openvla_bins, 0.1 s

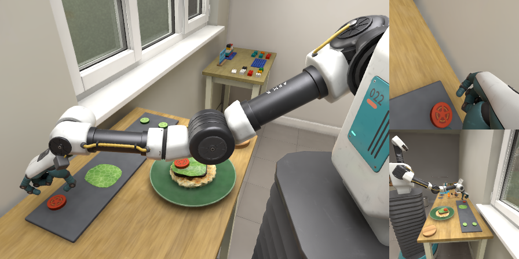R -377 166 669, -2 82 57, -98 9 -16, 37, tips 15 11 112, 15 82 113, 6 44 74, -10 40 66, -22 39 59. Base. Camera 582, 2 -82 -57

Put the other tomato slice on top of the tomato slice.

128 135 133 127 127 129 96 128 128 128 128 128 128 128 128 128 128 128 128 128 128 128 128 128 128
